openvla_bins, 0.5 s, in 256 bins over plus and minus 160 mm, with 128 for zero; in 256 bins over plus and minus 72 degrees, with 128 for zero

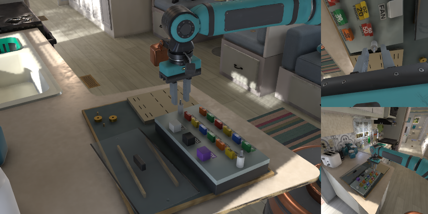R 58 -25 1012, 3 86 52, -88 27 -39, 29. Camera 608, -3 -86 -51

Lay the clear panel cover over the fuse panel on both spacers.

97 155 81 128 127 127 68
